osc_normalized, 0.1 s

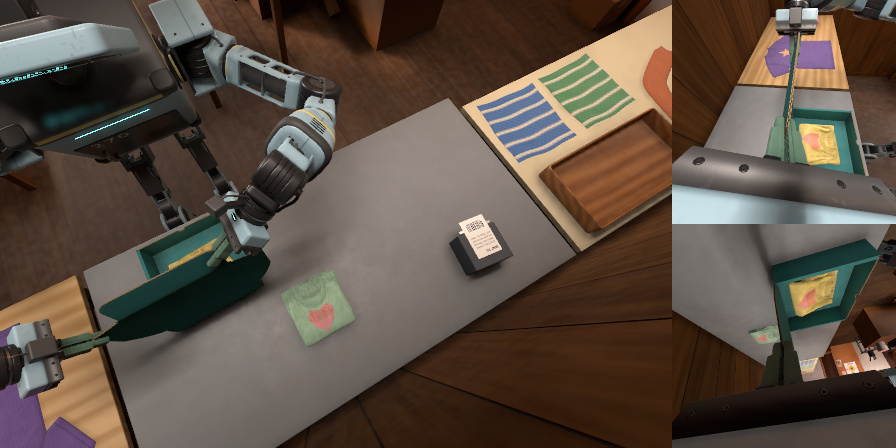R 600 -181 265, 0 64 -77, -100 0 0, 3. L 588 86 343, 16 -81 -56, -97 -1 -26, 3. Base. Camera 822 201 956, -28 19 -94, 49 87 2

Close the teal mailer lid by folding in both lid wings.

[0.000, 0.000, 0.000, 0.000, 0.000, 0.000, 0.92, -0.011, -0.002, -0.002, 0.000, -0.067, -0.007, 0.92, 0.000, 0.000, 0.000]
